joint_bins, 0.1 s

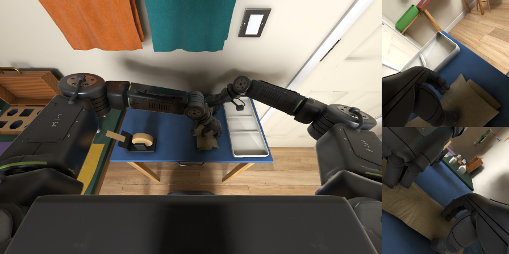R joints 68 41 -83 87 112 -52 -60, 515 -87 834, 0 14 -99, 1 99 14, 40, tips 13 13 105, 20 65 105, 6 66 105, -8 34 56, -18 32 50. L joints 82 17 -103 105 79 -48 -1, 389 -82 834, 0 14 -99, 0 99 14, 40, tips 13 -13 104, 20 -66 105, 5 -65 105, -9 -34 55, -18 -32 50. Torso joints 680. Base. Head 0 58. Camera 123 -1 1336, 53 0 -85, 0 -100 0

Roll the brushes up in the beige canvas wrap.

127 127 128 126 128 128 127 128 128 128 128 128 128 128 128 128 128 128 128 128 128 128 128 127 128 128 127 128 129 127 125 128 128 128 128 128 128 128 128 128 128 128 128 128 128 128 128 128 128 128 128 128
